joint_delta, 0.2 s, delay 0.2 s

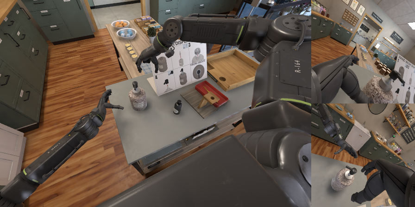R joints 108 57 -109 101 110 -48 -20, 535 -186 1132, 1 0 -100, 54 84 1, 60, tips 12 3 105, 20 75 106, 5 75 105, -8 33 55, -18 33 50. L joints 37 36 -66 102 -15 -20 146, 541 -14 1007, 20 -94 -26, -98 -21 0, 81, tips 13 29 91, 18 -108 92, 3 -108 93, -11 -109 90, -25 -102 74. Torso joints 822. Base. Head -25 54. Camera 120 -31 1482, 53 -25 -81, -42 -91 0

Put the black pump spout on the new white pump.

R500499499501498501502499t500500500i500500500m500500500r500500500l500500500 L499504502503501503500500t501500501i500500500m500500500r500500500l500499498 B500500500
